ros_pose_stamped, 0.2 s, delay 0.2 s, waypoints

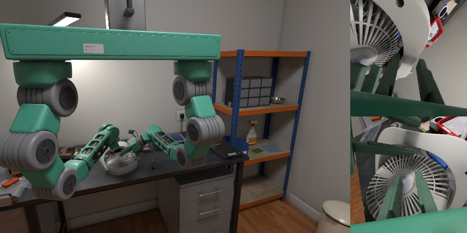R 443 10 87, 30 79 -54, 93 -36 -1, 26. L 485 50 123, 77 -8 -64, 62 34 71, 33. Base. Camera -688 100 623, 90 -35 -27, -36 -93 0
right_pose: {position: {x: 0.4431, y: 0.0096, z: 0.0868}, orientation: {x: -0.723, y: -0.496, z: -0.394, w: 0.275}}
right_gripper: {position: 0.0256}
left_pose: {position: {x: 0.4853, y: 0.0502, z: 0.1232}, orientation: {x: 0.533, y: 0.731, z: 0.216, w: 0.367}}
left_gripper: {position: 0.0332}
base: {forward: 0.0000, left: 0.0000, turn_left: 0.000}

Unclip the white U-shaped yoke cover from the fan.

right_pose: {position: {x: 0.4392, y: 0.0089, z: 0.0761}, orientation: {x: -0.724, y: -0.502, z: -0.386, w: 0.275}}
right_gripper: {position: 0.0258}
left_pose: {position: {x: 0.4847, y: 0.0505, z: 0.1239}, orientation: {x: 0.530, y: 0.734, z: 0.217, w: 0.365}}
left_gripper: {position: 0.0102}
base: {forward: 0.0000, left: 0.0007, turn_left: 0.000}
